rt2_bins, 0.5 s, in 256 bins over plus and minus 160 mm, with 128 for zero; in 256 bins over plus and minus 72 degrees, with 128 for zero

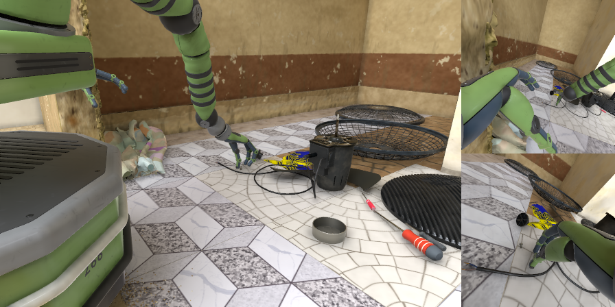R 757 -401 24, 13 -7 -99, 55 -83 14, 23, tips 19 38 147, 23 71 144, 6 79 144. L 569 -5 306, -1 -77 -64, -95 22 -24, 118, tips 15 27 141, 23 -110 144, 6 -110 144. Camera -341 -573 452, 93 17 -33, 18 -98 0

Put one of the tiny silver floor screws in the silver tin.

0 120 135 135 135 134 135 206 128 128 128 128 128 128 128 128 128 128 128 128 128 128 128 0 128 128 128 128 128 128 128 128 128
